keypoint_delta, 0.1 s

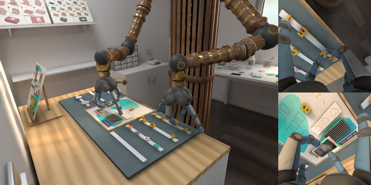R -202 430 921, 0 100 1, -79 0 -61, 43, tips 0 -32 163, 132 0 168, 0 31 162, -131 0 169. L 161 450 749, 0 100 0, 79 0 61, 19, tips 0 20 179, 133 0 167, 0 -19 179, -135 0 167. Base. Camera 505, -2 36 93, 100 6 0

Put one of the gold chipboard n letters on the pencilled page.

R519506464497500495504500500t500502499i501500499m500499499r498500499 L500500500489500491512500509t500496499i501500500m500505499r500500500 B500500500
